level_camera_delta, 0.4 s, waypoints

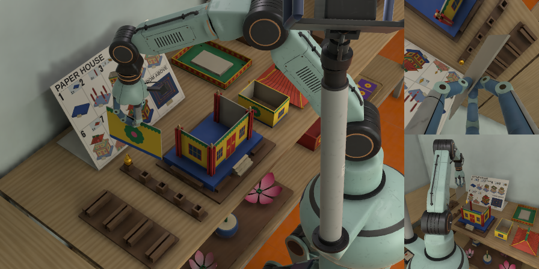R -188 1136 1134, -2 100 -3, -52 -3 -85, 0, tips 0 -7 146, 6 6 144, -5 6 145. Base. Camera 1394, 0 72 69, 100 0 0

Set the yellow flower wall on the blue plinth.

R541482532501559499524t500527481i484479482m517476481 B500500500
